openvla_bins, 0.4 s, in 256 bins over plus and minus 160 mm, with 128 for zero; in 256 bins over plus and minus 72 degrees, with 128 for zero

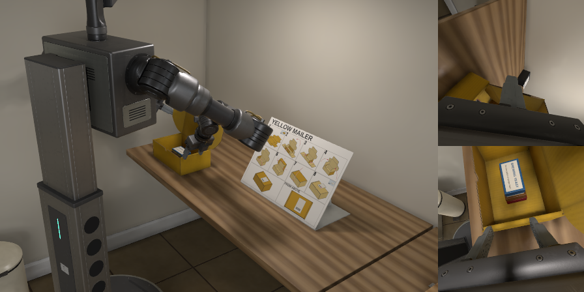R -112 34 1876, -34 59 73, 80 -22 55, 70. L -219 -160 2125, 85 46 27, 53 -77 -35, 0. Base. Camera 887, 3 -91 -41

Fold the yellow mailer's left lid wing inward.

128 128 128 128 128 128 162 110 150 90 128 128 128 0 128 128 128
